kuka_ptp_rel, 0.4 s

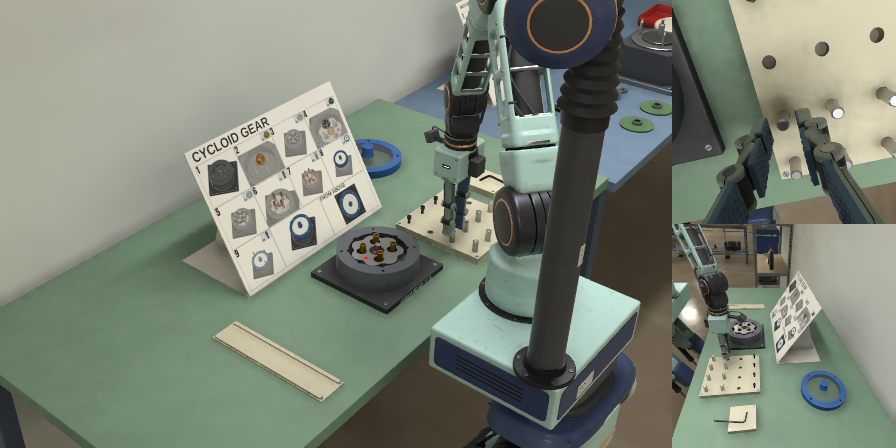R joints 38 29 -3 122 3 30 -46, 337 -263 46, -1 0 -100, 4 -100 0, 25. Torso joints 375. Base. Camera -492 1080 1064, 54 -64 -55, -76 -65 0

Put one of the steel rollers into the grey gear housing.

PTP_REL {A1 0.16, A2 1.21, A3 0.14, A4 0.05, A5 0.10, A6 -1.24, A7 -0.12}
